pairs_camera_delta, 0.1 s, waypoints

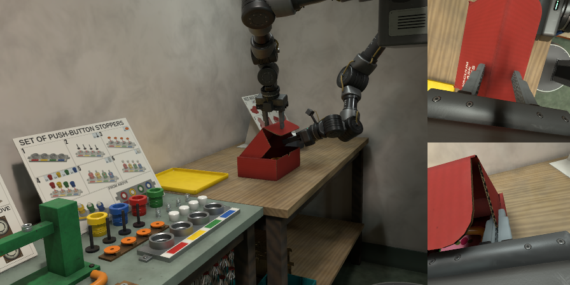R 302 -5 1681, -79 28 54, 51 -19 84, 2. L 231 -68 1533, 18 85 49, 86 10 -50, 50. Base. Camera 1160, -5 -98 -18

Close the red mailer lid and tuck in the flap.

R: position x=+0 y=+0 z=-1 rotation rx=-1.4 ry=+0.0 rz=-0.3 grip=-2 | L: position x=-12 y=+20 z=+11 rotation rx=+5.6 ry=-2.1 rz=+10.3 grip=-14 | base forward=+0 left=+0 turn_left=+0.0
